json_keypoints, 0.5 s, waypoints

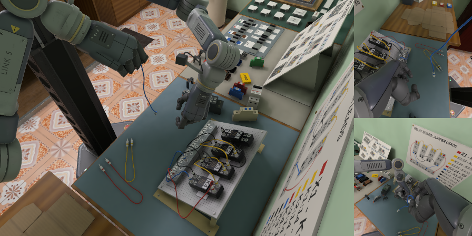R 399 -31 366, -9 35 -93, 97 26 0, 0, tips 18 38 106, 19 50 108, 7 45 63, -10 43 56, -22 42 51. L 458 44 130, -60 -3 -80, -48 82 33, 10, tips 18 -29 106, 17 -65 108, 7 -43 74, -10 -41 66, -21 -39 60. Base. Camera 746 -315 734, -37 46 -80, 82 58 -5
{"right": {"points": [410.0, -72.5, 477.5, 389.7, -33.3, 365.5, 409.0, -28.1, 365.6], "thumb": [17.8, 37.7, 106.3], "index": [19.4, 49.9, 107.7], "middle": [6.9, 45.1, 62.9], "ring": [-10.0, 43.1, 55.8], "little": [-21.9, 41.9, 51.0]}, "left": {"points": [530.7, 48.5, 225.8, 451.1, 56.6, 135.1, 465.4, 32.2, 125.3], "thumb": [17.6, -29.1, 106.1], "index": [17.5, -64.8, 107.7], "middle": [6.5, -43.3, 74.4], "ring": [-9.8, -40.6, 65.7], "little": [-21.0, -39.3, 59.7]}, "base": [0.0, 0.0, 0.000]}

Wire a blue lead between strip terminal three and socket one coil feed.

{"right": {"points": [409.2, -72.5, 477.9, 388.8, -33.2, 365.9, 408.3, -28.1, 366.0], "thumb": [18.8, 46.8, 101.7], "index": [21.4, 41.3, 101.9], "middle": [6.9, 45.2, 62.8], "ring": [-9.9, 42.7, 55.8], "little": [-21.2, 41.0, 51.7]}, "left": {"points": [481.5, 2.7, 237.6, 399.8, 16.3, 149.5, 412.4, -9.0, 139.0], "thumb": [17.6, -28.9, 106.2], "index": [17.6, -64.3, 107.6], "middle": [6.5, -43.3, 74.6], "ring": [-9.9, -40.7, 65.9], "little": [-21.1, -39.5, 59.5]}, "base": [-0.1, 0.0, 0.000]}
